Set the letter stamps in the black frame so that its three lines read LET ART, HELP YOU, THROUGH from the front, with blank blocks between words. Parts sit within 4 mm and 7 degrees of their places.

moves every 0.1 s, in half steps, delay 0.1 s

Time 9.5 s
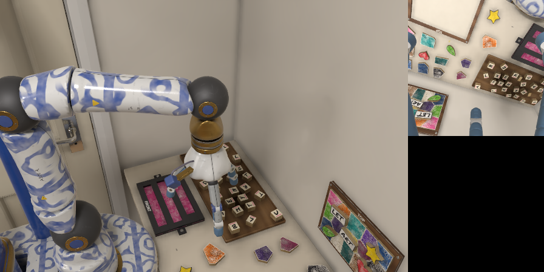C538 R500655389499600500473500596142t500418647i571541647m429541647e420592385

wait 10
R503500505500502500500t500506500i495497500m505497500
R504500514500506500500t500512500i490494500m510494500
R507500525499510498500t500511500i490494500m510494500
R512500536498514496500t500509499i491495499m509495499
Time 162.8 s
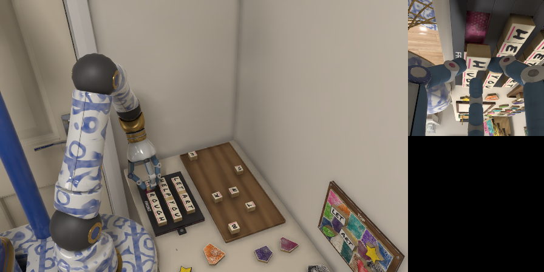C538 R454721464521591464598479506024t500479646i520512646m487508644e441604431

R498518501
R500508500
hold
hold
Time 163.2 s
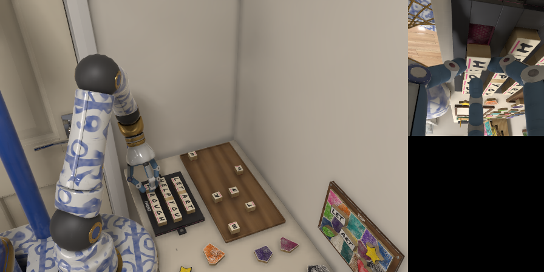C538 R454724464522591464598479507024t500479646i520512646m487508644e442606434

R502500499500502500500
R501502497498504501500
R501508497
R502512499500502500500
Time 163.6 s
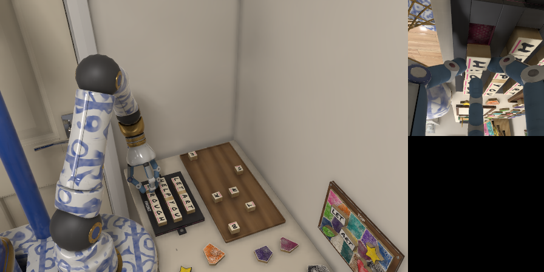C538 R454724464521590463598480505024t500479646i520512646m487508644e442606434

R502510499
R501506497t500503499i497496498
R500504496t500501500i499499500
Rt500499500i501500500
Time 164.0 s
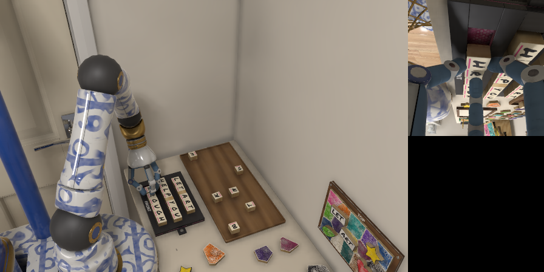C538 R454727464521591463598479504024t500479646i520512646m487508644e442607435

Rt500499500i501501500m499501500
Rt500498500i502501500m498501500
Rt500497500i502501500m497502500
Ri503501500m497502500
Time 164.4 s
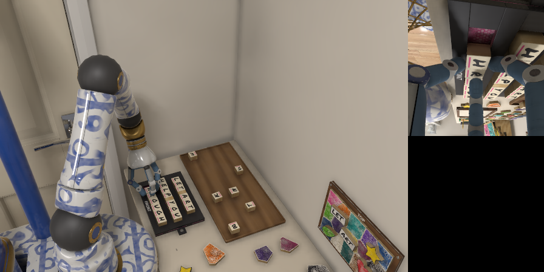C538 R454727463521591463598479505028t500477647i522513647m486508644e442607435

Rt500498500i501500500m495503501
Rm495503501
hold
hold
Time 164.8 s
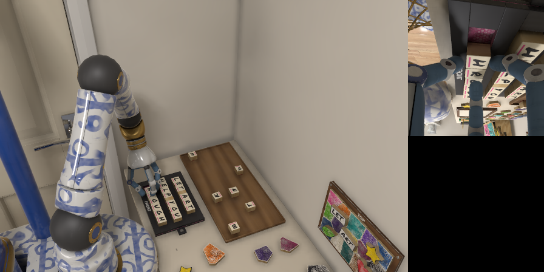C538 R454727463521591463598479505034t500474647i523514647m480512645e442607435

R502494499
R502488499
R504482500t500499500m499500501
R516480497502500499500m498501501
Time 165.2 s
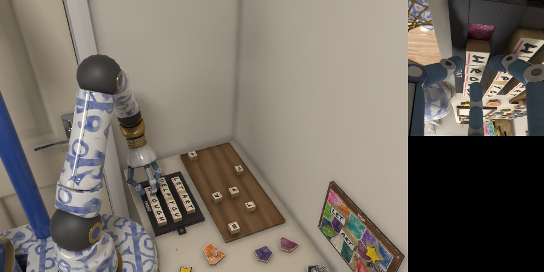C538 R454725463521591463598479505035t500474647i523514647m479512645e442607434

R542480491505502502500
R573484486511504504500
R604490478514506507500
R625496475519506507500
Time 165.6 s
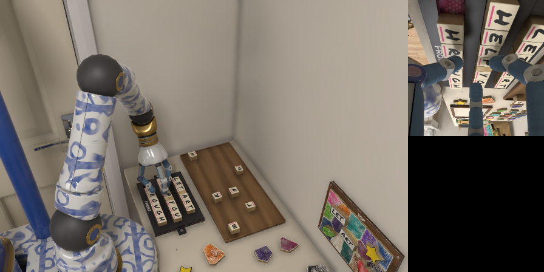C538 R466722462518593468598481501037t500473647i523514647m478513646e445604429

R635498472519506509500
R637498472519508509500
R637500472519508509500e565510463
R636500470519506509500e572516464
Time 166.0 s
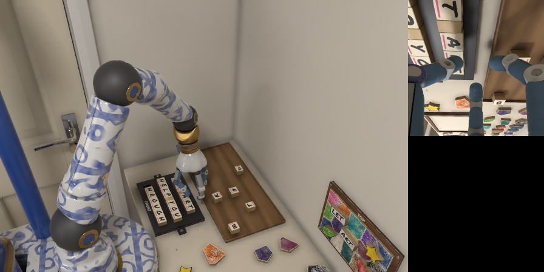C538 R494721456509598480599489493037t500473647i523514647m478513646e455603420

R634504471519506509500e575524467
R631508472519508507500e576534469
R616512475517508508500
R593512481514504507500
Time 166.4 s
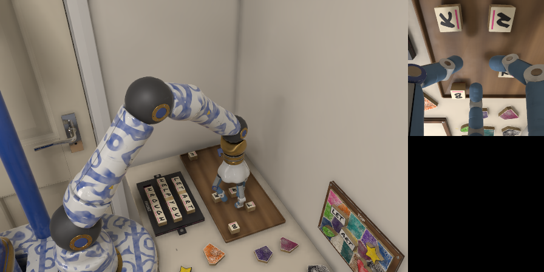C538 R522723451502600494599498487037t500473647i523514647m478513646e471609413

R558510488510502502500
R531506495504502500500
hold
hold
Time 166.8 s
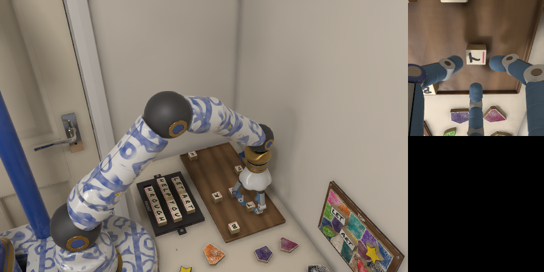C538 R534724449498600500599501485037t500473647i523514647m478513646e481615410

hold
R500500500
R500502500
R498506501
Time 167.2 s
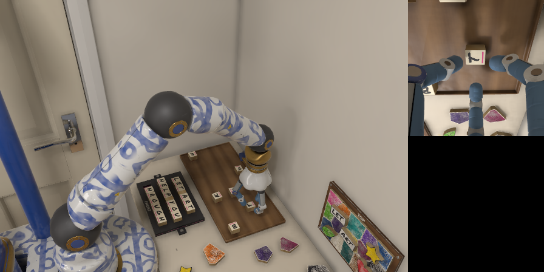C538 R534725449499600500599501485037t500473647i523514647m478513646e481615410

R496512502502502499500
R498516501
R500516500t500505500i497498500m502499501
R500514500i496497500m503498501
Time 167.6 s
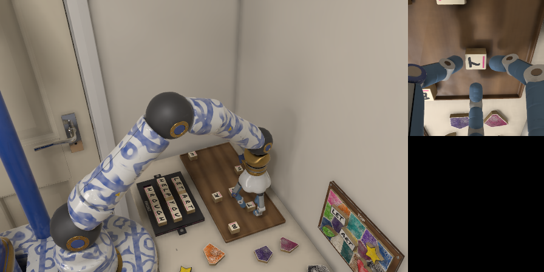C538 R533727449499600501599501484037t500474647i523514647m478513646e482616410

R500508500t500505500i496497500m504498500
Rt500503499i496498499m504498499
Rt500505498i494497497m505497497
hold
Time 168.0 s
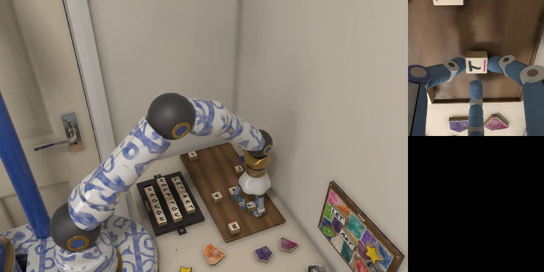C538 R533729449499600501599501484028t500478647i520512647m482511646e482616410

Rt500505498i495495497m504497498
Ri496494498
R500500500i497494499m502499500
R500496500
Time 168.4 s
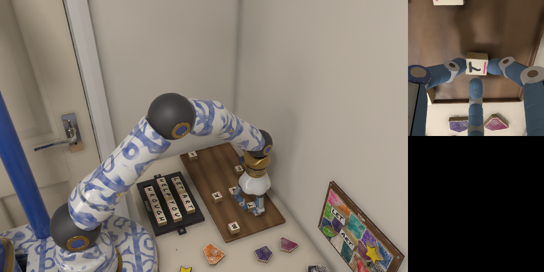C538 R533729449499600501599501484023t500479646i518513646m486508644e482616410

R500486500
R497472499
R496456500500496500500
R488446503500488500500
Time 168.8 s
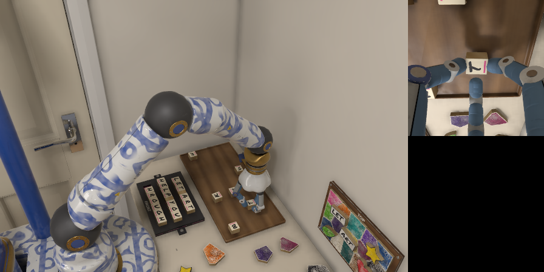C538 R533725449499600501599501484023t500479646i519512647m487508644e481615410

R469450510499468503500
R450462517499444503500
R431480523500422500500
R415492526498406501500
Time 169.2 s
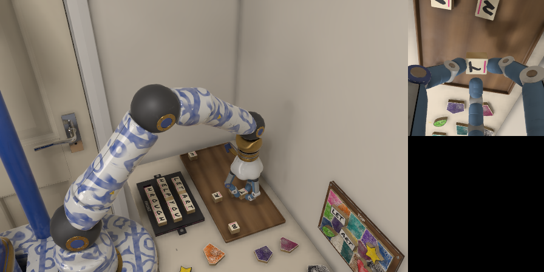C538 R525715452499600500599501515023t500479646i519512647m487508644e475609407

R406498531498398501500
R406500531498396501500i496493498
R406500531499396503500
R406498531499396503500
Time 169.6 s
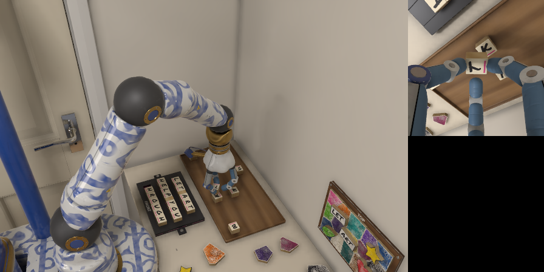C538 R505715458500600498561501579023t500479646i519512647m487508644e468604406

R406498531501396502500e484490494
R406500531501396502500e487492495
R406500531501396502500e489494501
R406500531498396501500e491496504
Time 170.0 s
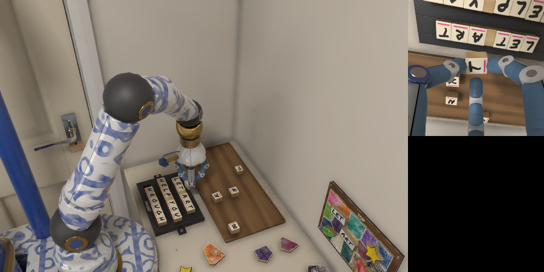C538 R485715464500600499487501599023t500479646i519512647m487508644e463602405

R405498529498396501500e495500509
R405500529501398502500
R408500530501398502500
R412504528501402502500
